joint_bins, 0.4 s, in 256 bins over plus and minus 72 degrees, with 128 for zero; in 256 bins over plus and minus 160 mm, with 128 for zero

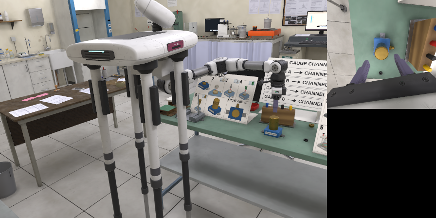R joints 29 99 87 81 81 94 147, 438 -550 159, 0 0 -100, 98 21 0, 66. Torso joints 673. Base. Camera -995 -805 696, 77 53 -35, 54 -84 -7

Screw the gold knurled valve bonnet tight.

128 129 127 128 127 129 128 153 128 128 128 128
